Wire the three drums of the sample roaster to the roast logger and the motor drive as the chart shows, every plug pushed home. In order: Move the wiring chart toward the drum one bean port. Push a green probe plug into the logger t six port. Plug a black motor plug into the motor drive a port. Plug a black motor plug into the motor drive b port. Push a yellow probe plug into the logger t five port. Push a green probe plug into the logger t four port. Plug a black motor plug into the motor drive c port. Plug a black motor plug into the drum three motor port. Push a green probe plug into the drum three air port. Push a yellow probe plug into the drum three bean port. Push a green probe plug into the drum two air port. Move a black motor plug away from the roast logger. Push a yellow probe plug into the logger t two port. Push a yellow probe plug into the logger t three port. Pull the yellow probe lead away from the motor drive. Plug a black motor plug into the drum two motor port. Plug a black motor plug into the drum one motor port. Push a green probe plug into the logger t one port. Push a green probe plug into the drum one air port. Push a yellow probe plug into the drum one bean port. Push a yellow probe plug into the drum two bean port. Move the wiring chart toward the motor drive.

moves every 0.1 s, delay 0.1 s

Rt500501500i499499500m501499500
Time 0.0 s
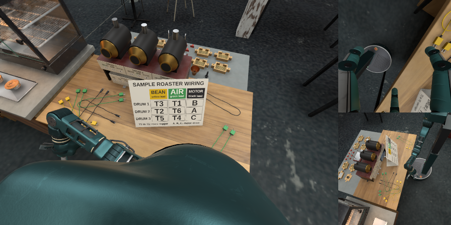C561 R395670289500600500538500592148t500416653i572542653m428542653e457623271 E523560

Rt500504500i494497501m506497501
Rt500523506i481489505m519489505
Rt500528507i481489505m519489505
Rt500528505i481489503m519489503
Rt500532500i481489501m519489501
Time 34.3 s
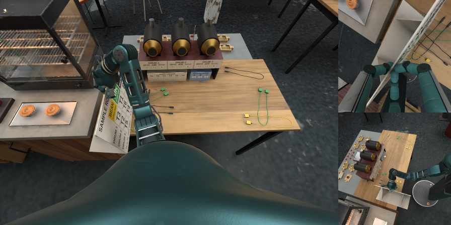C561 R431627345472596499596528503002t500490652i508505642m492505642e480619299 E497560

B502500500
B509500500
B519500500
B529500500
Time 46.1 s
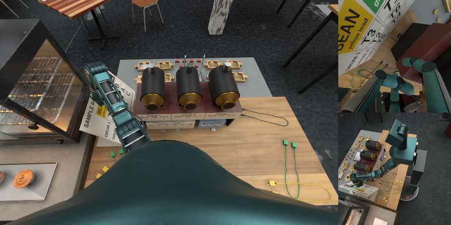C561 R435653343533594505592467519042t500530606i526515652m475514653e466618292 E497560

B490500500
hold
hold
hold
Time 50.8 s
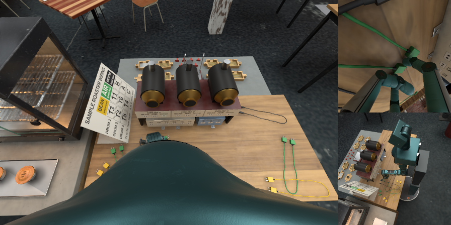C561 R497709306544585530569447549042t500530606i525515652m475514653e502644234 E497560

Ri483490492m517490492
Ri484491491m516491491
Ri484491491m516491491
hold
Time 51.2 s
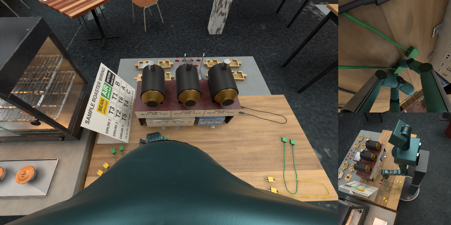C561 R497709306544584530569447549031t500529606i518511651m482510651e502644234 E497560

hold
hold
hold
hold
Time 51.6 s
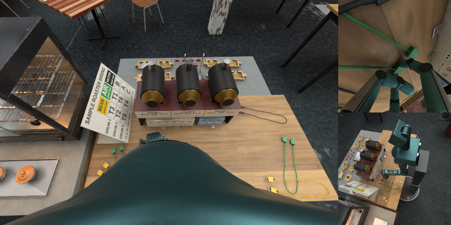C561 R497709306544585530569447549031t500530606i518511651m482510651e502644234 E497560

hold
R500494500
R502488501500498500500
R509481504501493500500
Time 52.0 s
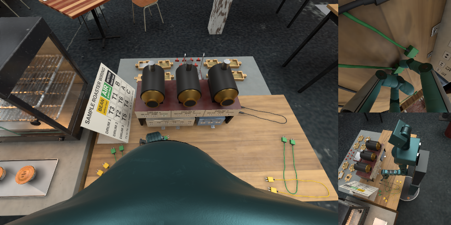C561 R497706306544585531568447550031t500530606i518511651m482510651e502644234 E497560

R517476508501488499500
R525476512501482499500
R532479515501477498500
R536486516501474498500
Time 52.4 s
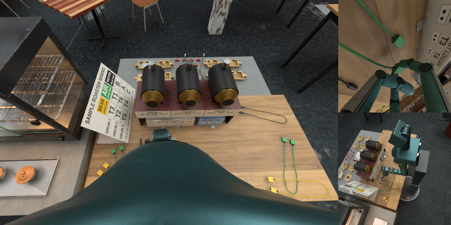C561 R507697311535584542554445564031t500530606i518511651m483510650e501644233 E497560

R537493517501473499500
R536498517500473499500
R536500515500473499500
R533501514500475499500
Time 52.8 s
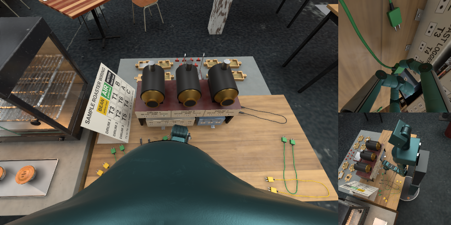C561 R522695318517583553525444579031t500530606i518511651m483510650e499644238 E497560

R529502511499478499500
R523504509499482499500
R518506507499486499500
R511508505499490499500
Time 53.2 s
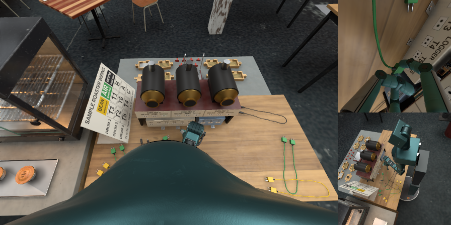C561 R532697322502584555502445584031t500529606i518511651m483510650e502644246 E497560

R506508503499494500500
R502506502499497500500
R501503502
hold
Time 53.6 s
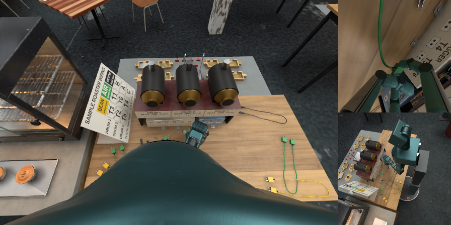C561 R533699323499584554497446584031t500530606i518511651m483510650e503644248 E497560

hold
R500500500
hold
hold
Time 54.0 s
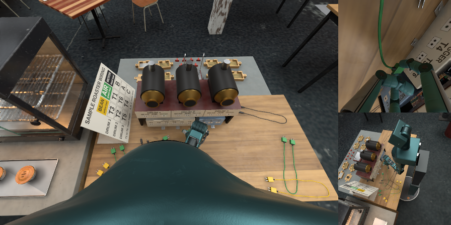C561 R533699323499584554497446584031t500529606i518511651m483510650e503644248 E497560

hold
hold
R500499503
R500497505
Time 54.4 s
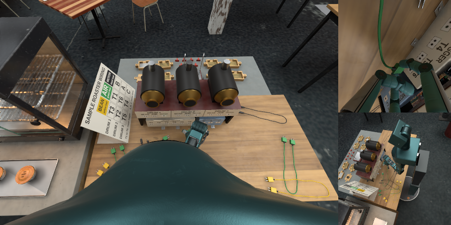C561 R533699324499584554497446584031t500530606i518511651m483510650e504644249 E497560

R500499505
hold
R500502501
hold
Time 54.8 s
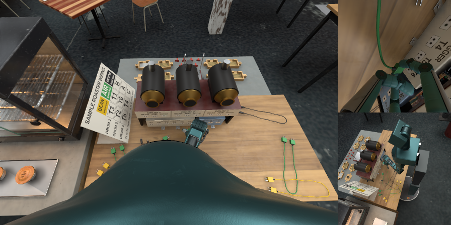C561 R533699325499584554497446584031t500530606i518511651m483510650e504644250 E497560

R500500500
hold
hold
hold
R500501505501499500500
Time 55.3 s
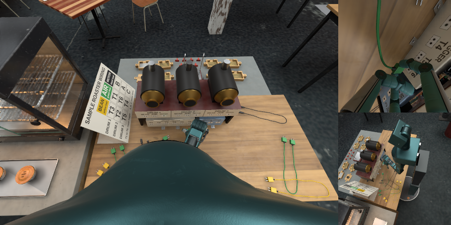C561 R533699325499584554497446584031t500529606i518511651m483510650e504644250 E497560

R500501509502498500500
R499500511
R499500511
R500500509
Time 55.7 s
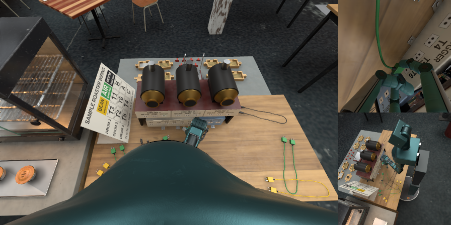C561 R533700330498583555496445583031t500530606i518511651m483510650e505644252 E497560

R500500505
R500500504
R500500504
R500500504
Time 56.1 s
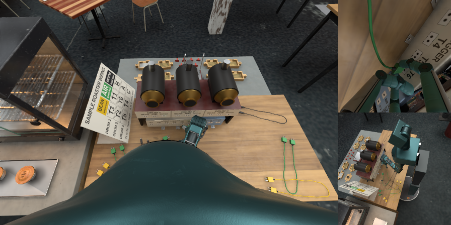C561 R533700332498583555496445583031t500529606i518511651m483510650e506643254 E497560

R500500504
R500500505
R500499506
R500499507
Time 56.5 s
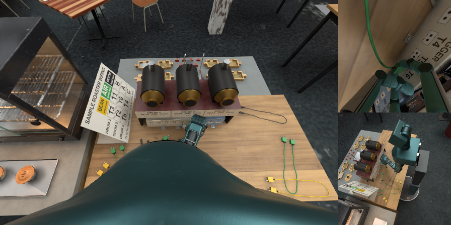C561 R533700333498584555496445583031t500530606i518511651m483510650e506643256 E497560

R500500508
R500500509
R500499509
R500499510
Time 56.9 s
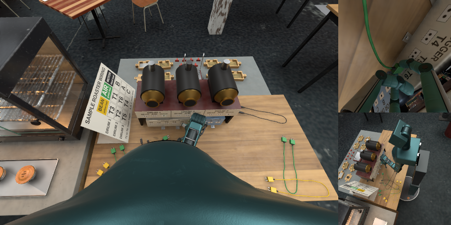C560 R533700334498584555496445584030t500530606i518511650m483510650e507643258 E497560

R500499512
R500499513501500500500
R500499514
hold
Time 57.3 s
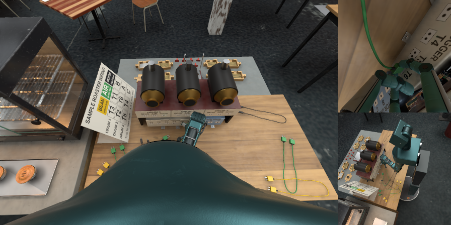C560 R533700336498584554497446584030t500529606i518511650m483510650e507643260 E497560

hold
R500499505
R500499500
R500499500
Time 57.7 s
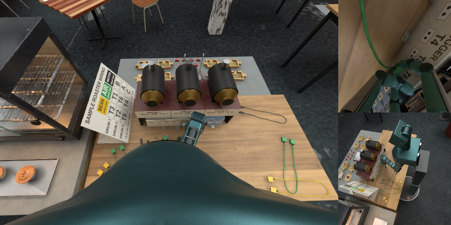C561 R533700335498583555496445583031t500530606i518511650m483510650e507643258 E497560

hold
hold
hold
Ri502501499m497502499
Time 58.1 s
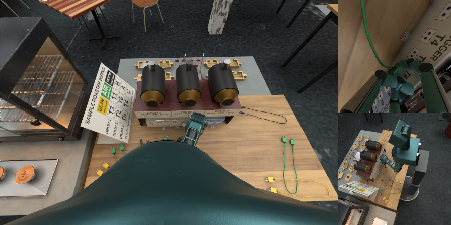C561 R533700335498583555496445583031t500529606i518511650m483510650e507643257 E497560

Ri508504498m492504498
hold
Ri508505498m492505498
Ri505503502m495503502
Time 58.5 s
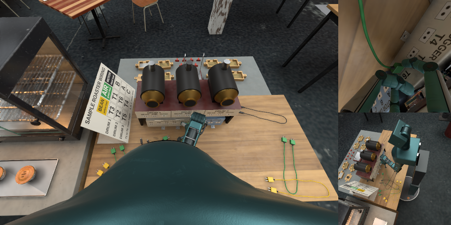C561 R533699335498583555496445583043t500530606i527515648m474515648e507643257 E497560

Ri501500503m499501503
Ri498499503m502499503
Ri497498502m502499502
hold
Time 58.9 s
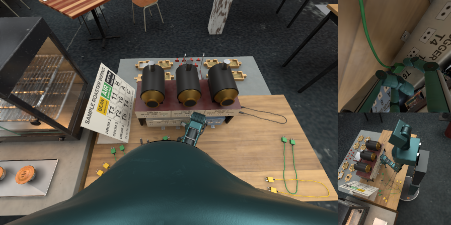C561 R533699335498583555496445583043t500530606i526515652m474515652e507643257 E497560

Rm500500501
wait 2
R500495497
R501490494500501500500
R505487488501505500500
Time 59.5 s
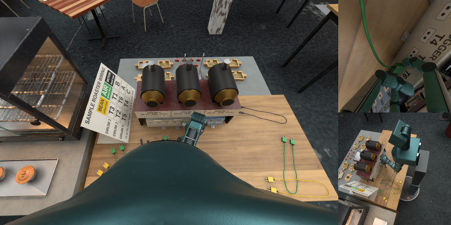C561 R533698334498583555496445583042t500529606i525515652m474515652e507643256 E497560

R509487483502510500500
R513490480502516500500
R516495478503520500500
R519498475503523499500
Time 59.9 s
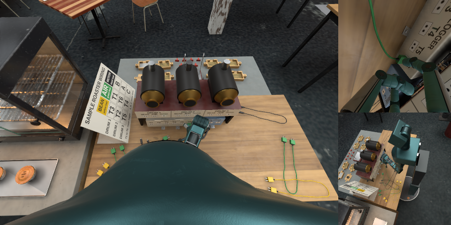C561 R538693327508582557511443581043t500530606i525515652m474515652e504644249 E497560

R521500474504526499500
R523501473504529498500
R525501471504531498500
R526501470504531497500
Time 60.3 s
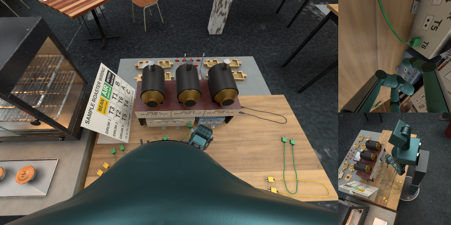C561 R547693316531578554539438568042t500529606i525515652m474515652e500644241 E497560

R525502470503531496500
R525503471502531496500
R525502473503531496500
R523502475502529496500
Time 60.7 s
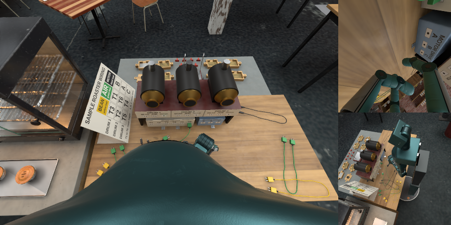C561 R559694303556574537561433542042t500530606i525515652m474515652e496644237 E497560

R521502477501525496500
R518501481501521497500
R515501484501518497500
R511500488500513498500
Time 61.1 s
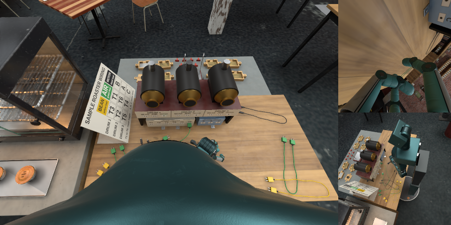C561 R568695293569571517568429517042t500529606i525515652m474515652e496644237 E497560

R508500492500509499500
R505500495500506499500
R503501497500504499500
hold
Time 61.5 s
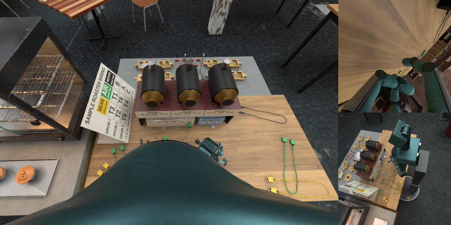C561 R571695290572569508569428508042t500530606i525515652m474515652e497644238 E497560

hold
hold
B496500500
B484500500
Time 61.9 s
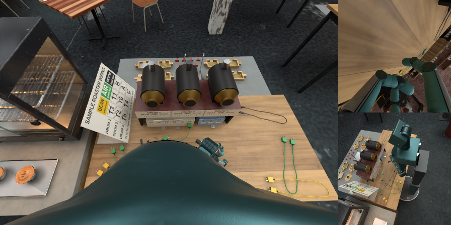C561 R571695290572569507568428508042t500530606i525515652m474515652e497644238 E497560

B470500500
B463500500
B468500500
B482500500
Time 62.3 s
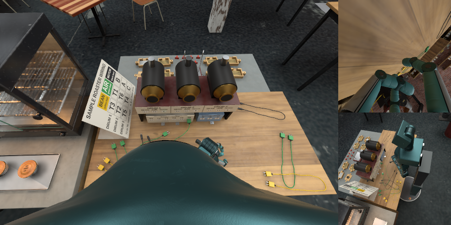C561 R571695290572569507568428508042t500529606i525515652m474515652e497644237 E497560

hold
hold
hold
hold
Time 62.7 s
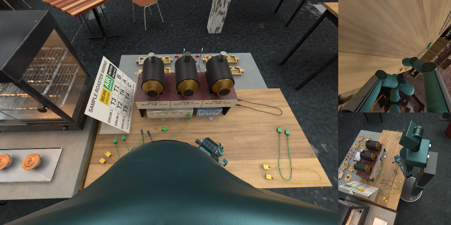C561 R571695288572569507568428508042t500530606i525515652m474515652e497644236 E497560

hold
hold
hold
hold
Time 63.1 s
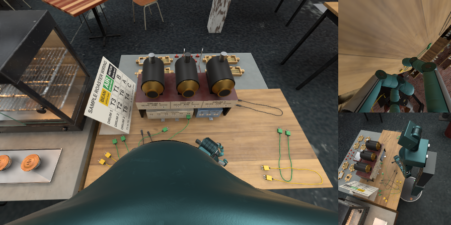C560 R571695290572569507569428507042t500529606i525515652m474515652e497644240 E497560

hold
hold
R492500500500501500500
R483500501500502501500
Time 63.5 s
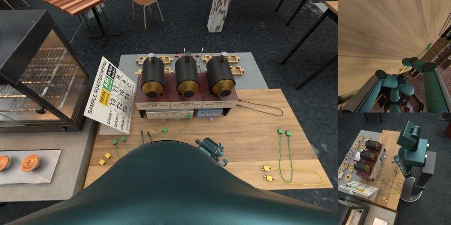C561 R571695289572569507568428508042t500530606i525515652m474515652e497644237 E497560

R473500504500502501500
R465501508499503501500
R456502510499505502500
R450502510499505503500
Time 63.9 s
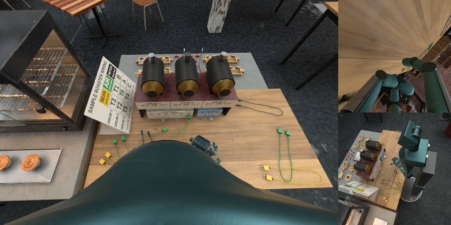C561 R558695292572570503570428505042t500529606i525515652m474515652e496644234 E497560

R447502509499505503500
R446502507500505502500
R446502505500504502500
R446502503501503502500
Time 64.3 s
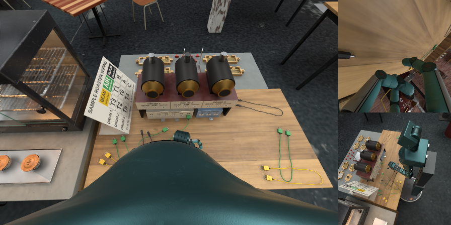C561 R536696295570572497572430501042t500530606i525515652m474515652e499644232 E497560

R450502502501502502500
R455503500501502502500
R462502499501502502500
R468502499
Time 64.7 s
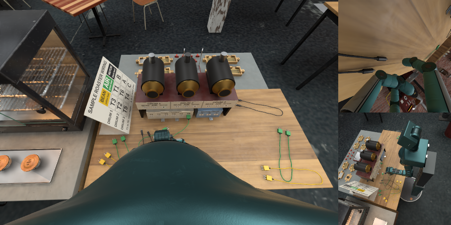C561 R514697295568573496573431497042t500530606i525515652m474515652e502644233 E497560

R476501500500501502500
R483501500
R489500500
R494500500
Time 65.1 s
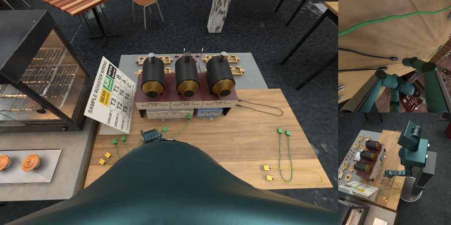C561 R506697295567574495574432496042t500529606i525515652m474515652e503644235 E497560

R498500500
hold
hold
R504503499
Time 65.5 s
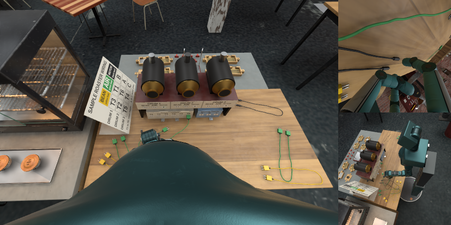C561 R506697295567574496574433496042t500530606i525515652m474515652e503644235 E497560

R510506497500501500500
R516510496
R518514496
R516517496
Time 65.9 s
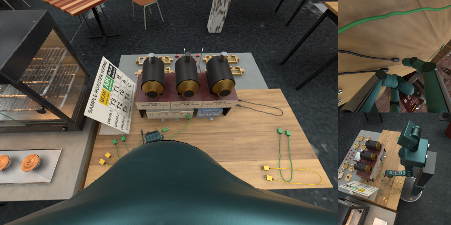C561 R511701294567574495574433496042t500529606i525515652m474515652e503644232 E497560

R513517497
R508515498
R504513499501501500500
R501508500
